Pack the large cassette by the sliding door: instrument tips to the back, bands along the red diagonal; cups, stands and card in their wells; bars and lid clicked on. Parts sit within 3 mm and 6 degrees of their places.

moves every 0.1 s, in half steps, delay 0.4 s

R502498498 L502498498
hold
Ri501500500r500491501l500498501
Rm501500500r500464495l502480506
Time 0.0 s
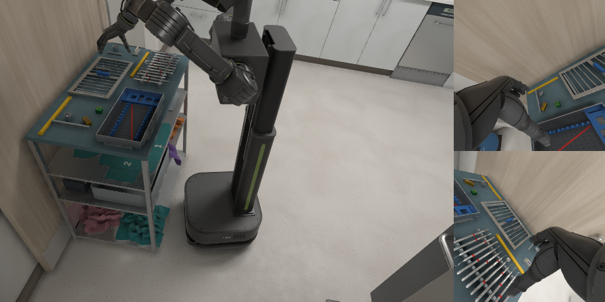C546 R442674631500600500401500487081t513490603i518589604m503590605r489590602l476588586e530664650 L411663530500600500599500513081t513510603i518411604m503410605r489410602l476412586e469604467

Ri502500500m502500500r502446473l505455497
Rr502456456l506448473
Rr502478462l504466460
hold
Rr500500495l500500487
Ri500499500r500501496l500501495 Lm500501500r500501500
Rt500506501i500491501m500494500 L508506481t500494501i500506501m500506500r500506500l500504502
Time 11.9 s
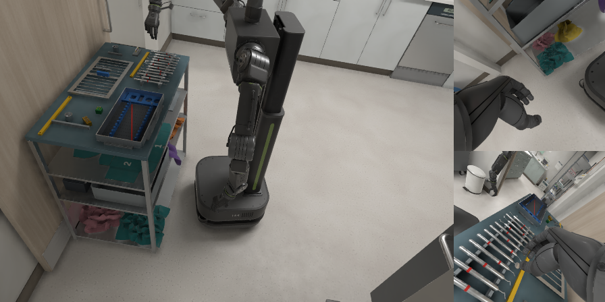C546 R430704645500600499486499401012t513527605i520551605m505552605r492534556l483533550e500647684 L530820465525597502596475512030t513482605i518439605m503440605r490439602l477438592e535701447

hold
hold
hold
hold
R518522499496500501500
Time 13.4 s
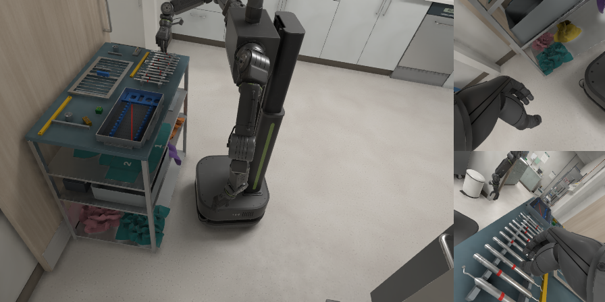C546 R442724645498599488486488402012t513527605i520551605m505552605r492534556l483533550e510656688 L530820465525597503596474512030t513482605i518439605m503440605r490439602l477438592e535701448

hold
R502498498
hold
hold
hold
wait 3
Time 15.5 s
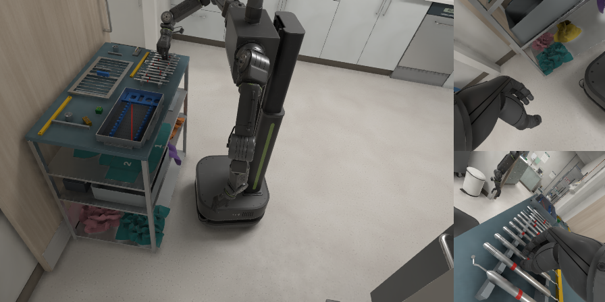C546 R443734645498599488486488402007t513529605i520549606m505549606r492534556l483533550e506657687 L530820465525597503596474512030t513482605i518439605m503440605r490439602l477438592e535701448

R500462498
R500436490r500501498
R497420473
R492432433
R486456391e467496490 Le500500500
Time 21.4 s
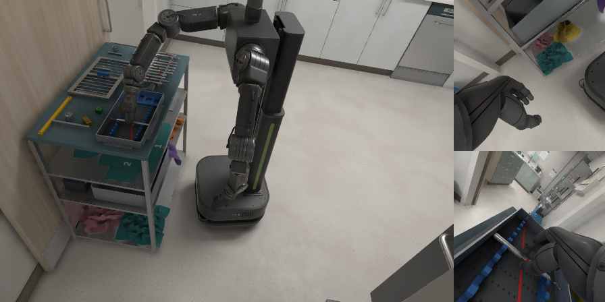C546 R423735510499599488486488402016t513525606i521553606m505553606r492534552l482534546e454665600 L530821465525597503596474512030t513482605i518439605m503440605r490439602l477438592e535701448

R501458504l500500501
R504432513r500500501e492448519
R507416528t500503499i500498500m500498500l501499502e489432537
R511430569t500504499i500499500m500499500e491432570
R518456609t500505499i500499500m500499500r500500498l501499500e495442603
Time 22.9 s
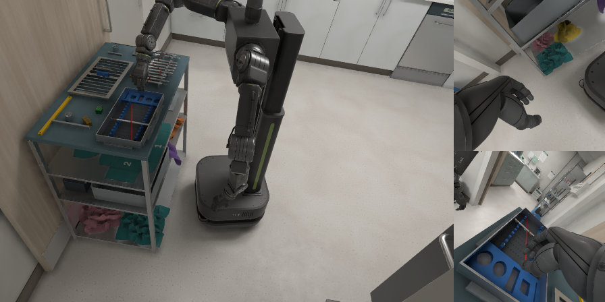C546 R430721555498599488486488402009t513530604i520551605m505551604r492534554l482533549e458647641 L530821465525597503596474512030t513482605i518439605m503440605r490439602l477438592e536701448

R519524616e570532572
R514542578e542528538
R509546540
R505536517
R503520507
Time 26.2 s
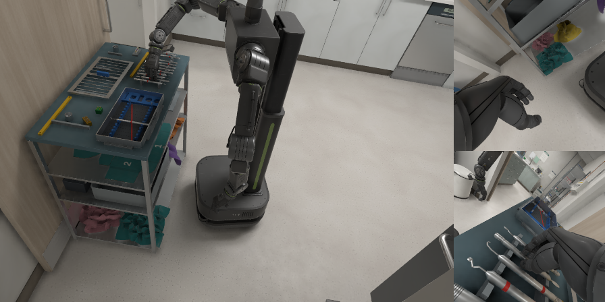C546 R435734593498599488486488402007t513529606i520548606m505549606r492534556l482533550e479659672 L530821465525597503596474512030t513482605i518439605m503440605r490439602l477438592e535701448

R502460498r500500498l501501498
R500434488
R496418467e492458490
R490432423e458456462
R484460381e423458420
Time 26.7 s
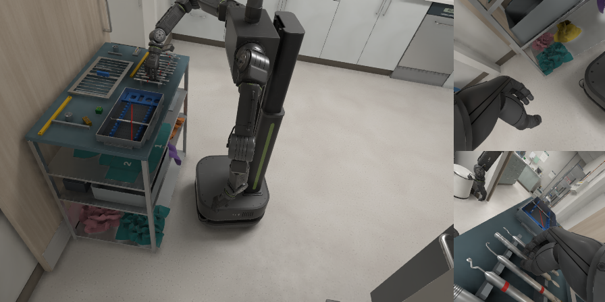C546 R435733594499599488486488402007t513530604i520549605m505549605r492534553l482533548e479659672 L530821465525597503596474512030t513482605i518439605m503440605r490439602l477438592e535701448

R480484350
R478494335
R479498331
R479498329e424482343
R479498329
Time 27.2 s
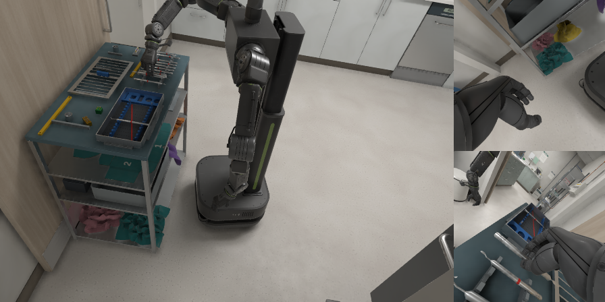C546 R433721580499599488486488402007t513530604i520549605m505549605r492534551l482534547e474651667 L530820465525597503596474512030t513482605i518439605m503440605r490439602l477438592e536701448

R479500333
R484508350
R487520377
R491538419
R496554458e494542446
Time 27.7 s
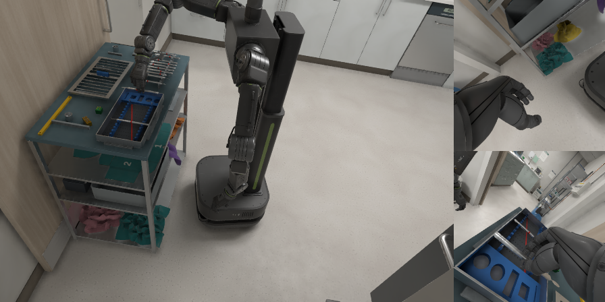C546 R428721546499599489486489402007t513530604i520549605m505549605r492534551l482534547e457647638 L530821465525597503596474512030t513482605i518439605m503440605r490439602l477438592e535701448

R499552486e498538469
R500540498e499528484
R502522500e500520492
hold
hold
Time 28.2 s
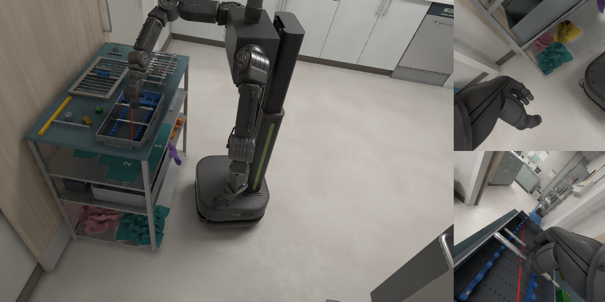C546 R426727526499599488486488402007t513530604i520549605m505549605r492534551l482534547e453653616 L530821465525597503596474512030t513482605i518439605m503440605r490439602l477438592e535701448

hold
hold
hold
hold
R501498504
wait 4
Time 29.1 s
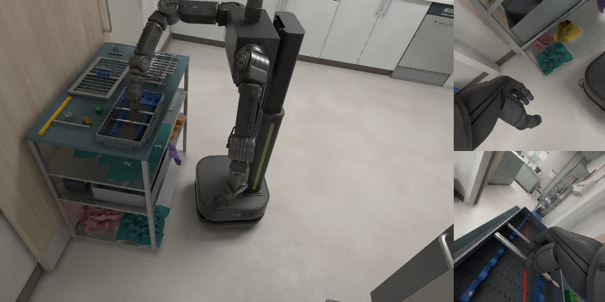C546 R426732525499599488486488402007t513530604i520549605m505549605r492534551l482534547e452656614 L530821465525597503596474512030t513482605i518439605m503440605r490439602l477438592e536701448

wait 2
R502506502
R503516505500500502500
R503520505
R503520505
hold
R502506502t500504499i500498499
Rt500501500i500499500m500499500
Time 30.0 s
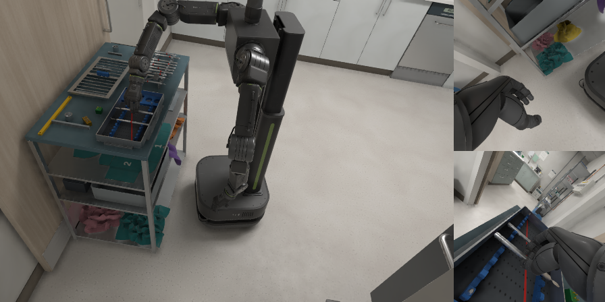C546 R426733525498599488486488402007t513530604i520549605m505549605r492534551l482534547e453657615 L530821465525597503596474512030t513482605i518439605m503440605r490439602l477438592e536701448

Rt500499500i500501500m500501500
Rt500499500
Rt500498500i500502500m500502500
Rt500497500i500503500m500503500
Rt500497500i500503500m500504500
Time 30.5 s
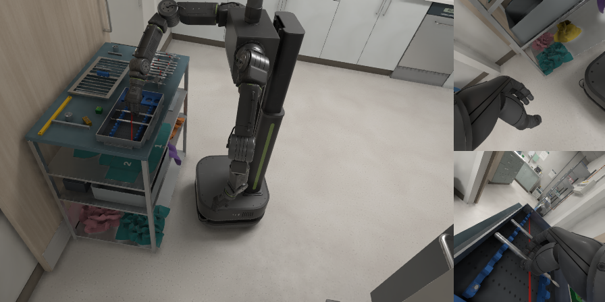C546 R426735526498599488486488402007t513530605i520549605m505549605r492534551l482534547e453659614 L530821465525597503596474512030t513482605i518439605m503440605r490439602l477438592e536701448

Rt500497500m500502500r500500502l500500501
Rm500501500l500499502
Ri500501500
R502494502r500500502l500499502
R502478502
R504456503r500500502
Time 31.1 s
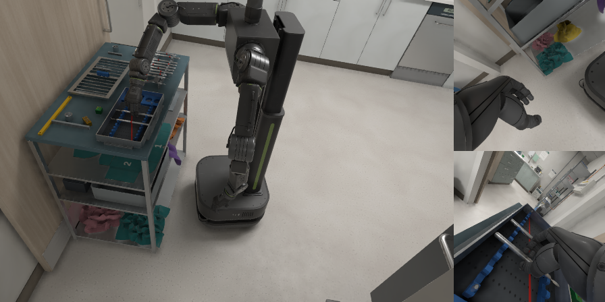C546 R425736526498599488486488402015t513526605i520553605m505554605r492534552l482534547e453659614 L530821465525597503596474512030t513482605i518439605m503440605r490439602l477438592e535701448

R504430513l500500501
R507416530496500501500t500502500i500497500m500498500
R513430572487500502500t500505499i500497499m500498499r500500499l500501500e511464594
R519458616477500502500t500502500i500498500m500498500r499500500l501500500e526496643
R524482651473500503500t500504499i500498499m500498499e545538682
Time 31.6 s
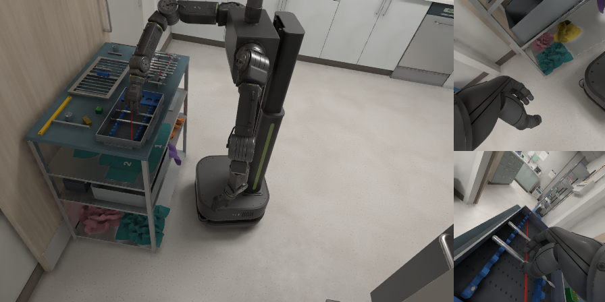C546 R426731526498599488486488402017t513525605i520554605m505554605r492534555l482533549e453657615 L530821465525597503596474512030t513482605i518439605m503440605r490439602l477438592e536701448

R525494668471500503500t500499500i500500501m500500501r500500501e575574697
R526500672473500503500e597590687
R526502672475500503500i500501500
R528504672479500504500
R528502672483498503500
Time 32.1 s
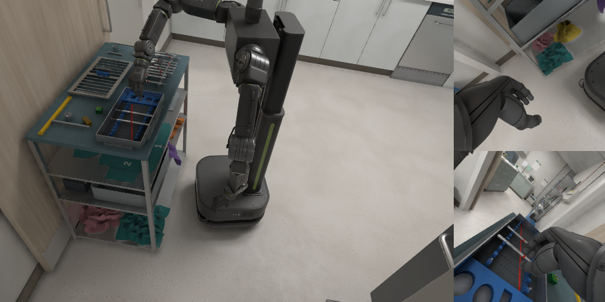C546 R428721544496597476486476404010t513528604i520551605m505551605r491534555l482533550e456651635 L530821465525597503596474512030t513482605i518439605m503440605r490439602l477438592e535701448

R526502672487498502500e623522601
R526502672492498500500
R525502670
R525502670
R525502670
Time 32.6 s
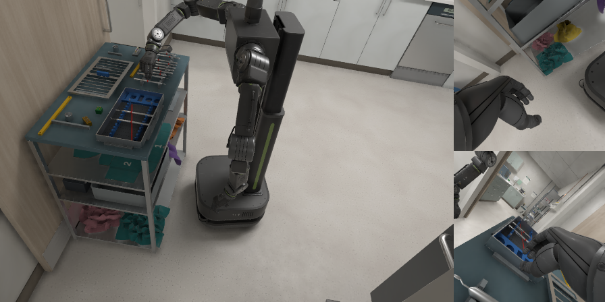C546 R433721578494592461487460409012t513527604i520552605m505552606r492534556l483533550e478667670 L530821465525597503596474512030t513482605i518439605m503440605r490439602l477438592e536701448

R527500668504500499500
R526500664507500497500
R526504654509500498500
R520522622
R515542584506500499500
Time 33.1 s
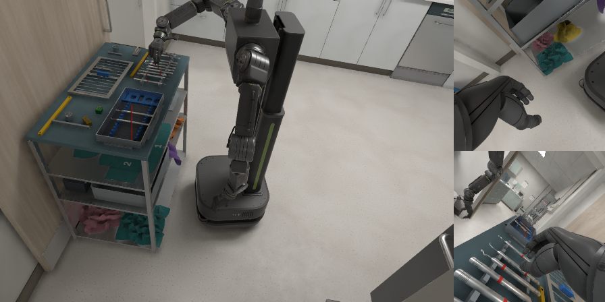C546 R438721613494591458487458410012t513527604i520552605m505552606r492534556l483533550e499665684 L530820465525597503596474512030t513482605i518439605m503440605r490439602l477438592e535701448

R508546544
R505538519
hold
hold
hold
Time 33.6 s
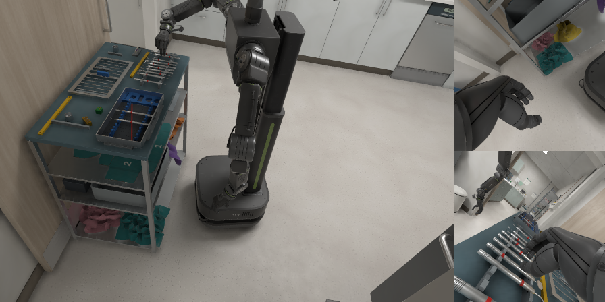C546 R441725639494592462487462409012t513527604i520552605m505552606r492534556l483533550e509661688 L530820465525597503596474512030t513482605i518439605m503440605r490439602l477438592e535701448

R502500500
hold
hold
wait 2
R503498496
hold
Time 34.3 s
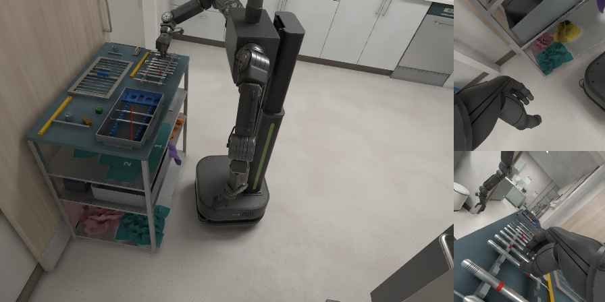C546 R441729640494593463487463408012t513527604i520552605m505552606r492534556l483533550e508662687 L530820465525597503596474512030t513482605i518439605m503440605r490439602l477438592e535701448

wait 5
R504514501500498500500
R504528499
R505534497
R503530494
R503520494
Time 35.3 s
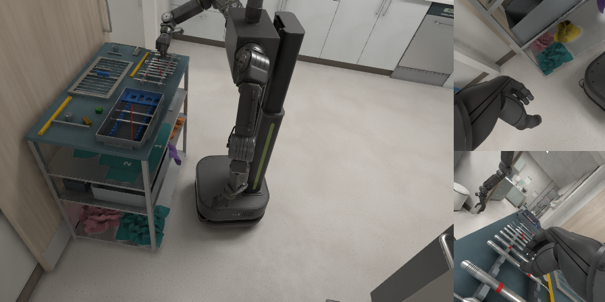C546 R441728640494593463487463408012t513527604i520552605m505552606r492534556l483533550e508662688 L530820465525597503596474512030t513482605i518439605m503440605r490439602l477438592e535701448

R503510496t500502500i500498500m500496499
Rt500504500i500496500m500494499
hold
Rt500500501i500496500m500499500
Rt500501500i499500500m500499500
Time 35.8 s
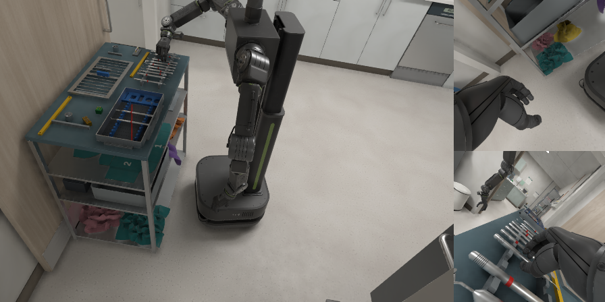C546 R442734639495593463488462408012t513527604i520552605m505552606r492534556l483533550e506665687 L530820465525597503596474512030t513482605i518439605m503440605r490439602l477438592e535701448

Rt501505499i499499500m500497499r500500498l500500499
R502496500t501506498l500500498
R502480500t500506498i500497499r500500497
R502460498m499496499l500500498
R500434488r500500498
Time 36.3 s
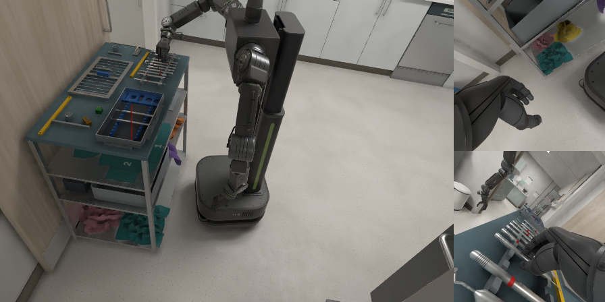C546 R442735639495593463488463408008t512528605i520549605m505549606r492534556l483533550e506665687 L530821465525597503596474512030t513482605i518439605m503440605r490439602l477438592e535701448

R498418467r500501498l500501499
R492432425
R484458383e471500492
R479482352
R478492337
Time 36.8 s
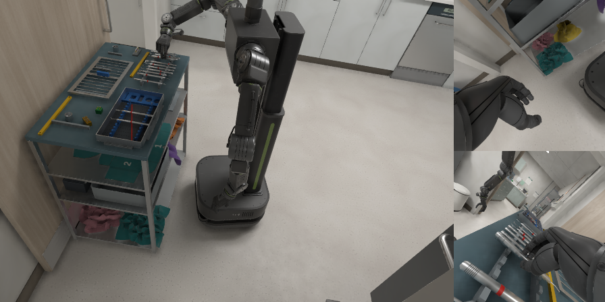C546 R442728638495593463488463408007t513529604i520548605m505548606r492534552l482533547e508663687 L530820465525597503596474512030t513482605i518439605m503440605r490439602l477438592e535701448

R479496331
R479498331
R477498331
R477498331e395520429
R477498331e393512419
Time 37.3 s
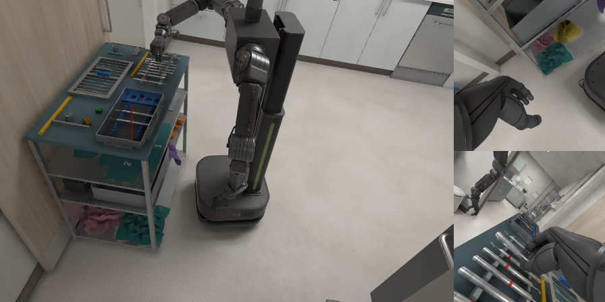C546 R438721613495593464488463408007t513529604i520548605m505548606r492535551l482534547e502663685 L530820465525597503596474512030t513482605i518439605m503440605r490439602l477438592e535701448

R479498331e390502404
R479498331e392494392
R479498331e397488379
R479498331e403482366
R478500335e417482360
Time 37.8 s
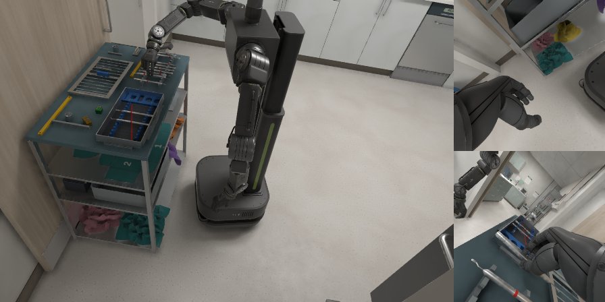C546 R433721578495593463488463408007t512529604i520548605m505548606r492535551l482534547e482669673 L530821465525597503596474512030t513482605i518439605m503440605r490439602l477438592e535701448

R481508354
R486522381
R492542423
R495556460
R499552486
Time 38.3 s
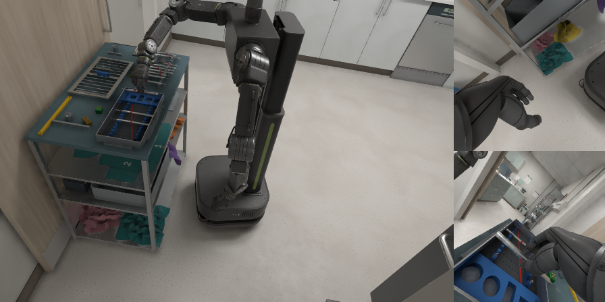C546 R428721544496593463488463408007t512529604i520548605m505548606r492535551l482534547e462667648 L530821465525597503596474512030t513482605i518439605m503440605r490439602l477438592e535701448

R500540498
hold
R502510502
hold
hold
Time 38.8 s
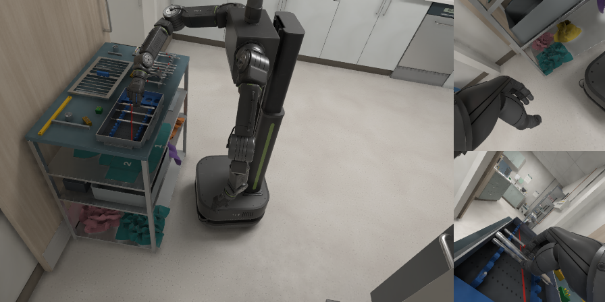C546 R427730530495593463488463408007t513529604i520548605m505548606r492535551l482534547e457672633 L530821465525597503596474512030t513482605i518439605m503440605r490439602l477438592e535701448

hold
hold
hold
R501498504
hold
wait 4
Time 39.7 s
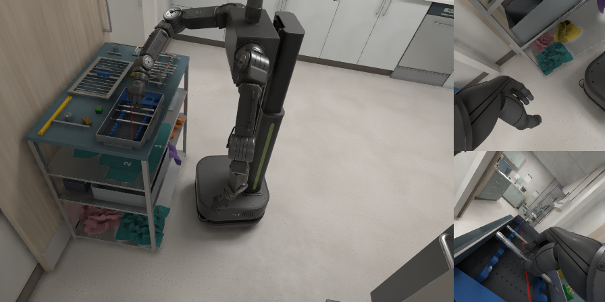C546 R426732531495593463488463408007t513529604i520548605m505548606r492535551l482534547e457675632 L530821465525597503596474512030t513482605i518439605m503440605r490439602l477438592e536701448

hold
R506506503501502504500
R507514505500504508500
R507518505500502508500
R505518505
R504512503
R502508502t499503499i500499499l500500499
Rt500501500i500499500m500498499l500500499
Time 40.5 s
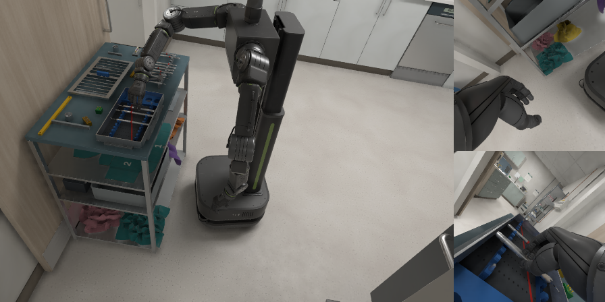C546 R427733531492593463487463408007t512529604i520548605m505548606r492535551l482534547e457674632 L530821465525597503596474512030t513482605i518439605m503440605r490439602l477438592e536701448

Rt500497501i500501501m500502501l500500501
Rt500496501i500502501m500504501l500500501
Rt500496501i500503500m500504501
Rt500496500m500506500r500500501
Rt501498500i500503500r500500502l500500501
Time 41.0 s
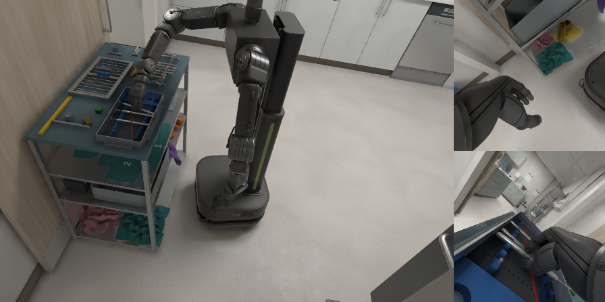C546 R427735531491593464488463408003t512531604i520548605m505546605r492535551l482534546e458675632 L530821465525597503596474512030t513482605i518439605m503440605r490439602l477438592e535701448

Rm500503499l501499502
Rt500499500i500502500m500502500r500500502
R502496502t500498500m501503500l500500501
R504490503
R503470505i500501500r500499501e491464502
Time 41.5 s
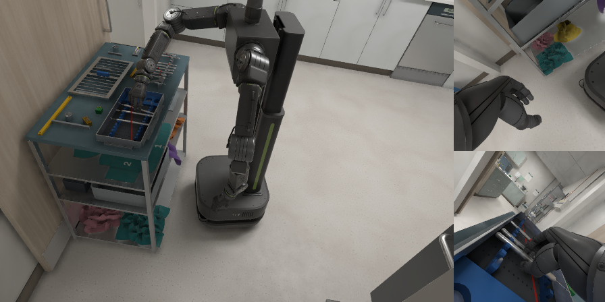C546 R427735531491593464488463408013t512526605i520552606m505552606r492535552l482534548e458675632 L530821465525597503596474512030t513482605i518439605m503440605r490439602l477438592e536701448

R502448509e489446506
R504428523m500499500l501500501e495434528
R508420544498500500500t500502500i500498500m500497500r500500501e506442552
R514438586494500501500t501505499i500498499m499498499
R521464626492500500500t500502500i500498500m500498500
R525486655490500500500t500504499i500498499m500498499
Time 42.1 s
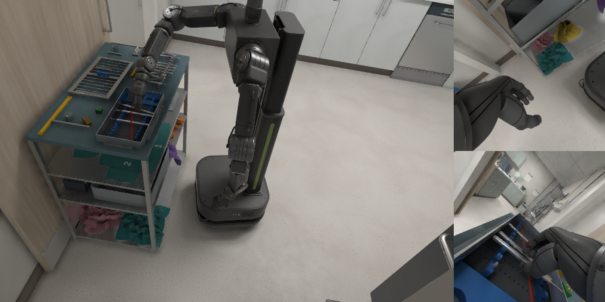C546 R427732532491593464488463408017t512525605i520554605m506555605r492534554l482533549e457670633 L530821465525597503596474512030t513482605i518439605m503440605r490439602l477438592e536701448

R525496668490498500500t500499500i500500501m500499500e607560642
R527500670488498498500e618552628
R527502670488498498500e619534612
R527502670488498498500
R525502670490498500500
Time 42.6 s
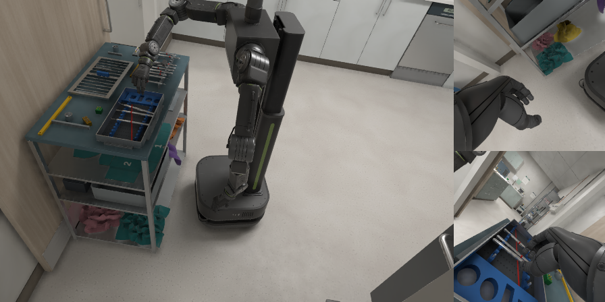C546 R429721549490591460488459410012t513528604i520552605m505552605r492534555l483533550e464667652 L530821465525597503596474512030t513482605i518439605m503440605r490439602l477438592e536701448

R525502670490498500500
R525502670490498500500
R527502670490498500500
R525500670490498500500
R526500666490498500500
